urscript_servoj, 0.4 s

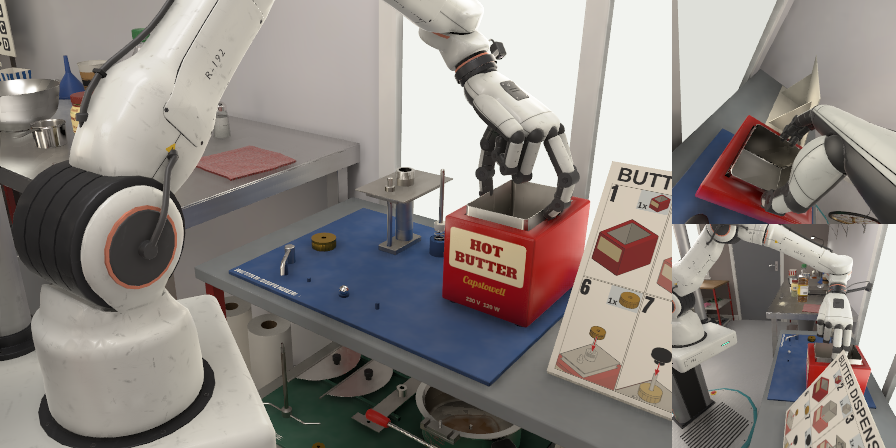R joints -32 39 75 -65 92 84, 676 220 178, -1 -1 -100, 39 -92 1, 99, tips 22 5 177, 34 124 178, 9 126 178, -14 61 80, -32 60 72. Torso joints 508. Base. Camera 69 -598 552, 32 86 -39, 94 -35 -3
servoj([-0.5521, 0.6729, 1.3151, -1.1392, 1.6045, 1.4578])
rq_move(70)
set_thumb([0.022, 0.005, 0.177])
set_index([0.034, 0.124, 0.178])
set_middle([0.009, 0.126, 0.178])
set_ring([-0.014, 0.061, 0.080])
set_little([-0.032, 0.060, 0.072])
set_torso([0.508])
set_base([0.000, 0.000, 0.0000])

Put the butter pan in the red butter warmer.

servoj([-0.5540, 0.6791, 1.3125, -1.1460, 1.6086, 1.4611])
rq_move(58)
set_thumb([0.021, 0.001, 0.176])
set_index([0.034, 0.128, 0.178])
set_middle([0.009, 0.130, 0.178])
set_ring([-0.014, 0.061, 0.079])
set_little([-0.031, 0.060, 0.072])
